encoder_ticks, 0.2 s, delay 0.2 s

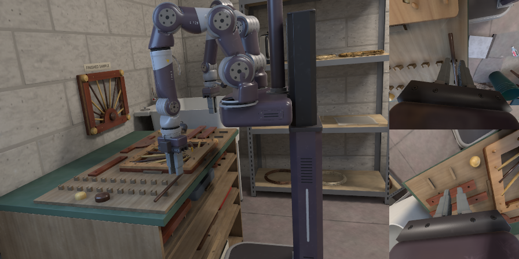R joints 32 6 37 119 1 18 -16, 285 -330 156, -1 1 -100, 29 96 1, 17. L joints 20 15 54 112 36 -1 15, 278 270 62, 0 1 -100, -94 33 1, 21. Torso joints 694. Base. Camera -120 1217 435, 31 -92 -22, -95 -29 -10
2415,2120,2470,3401,2056,2256,1865,17,2277,2215,2663,3322,2457,2039,2216,21,694,0,0,2048

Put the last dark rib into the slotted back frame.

2415,2120,2470,3401,2057,2256,1864,17,2248,2185,2768,3244,2564,2043,2330,21,694,0,0,2048
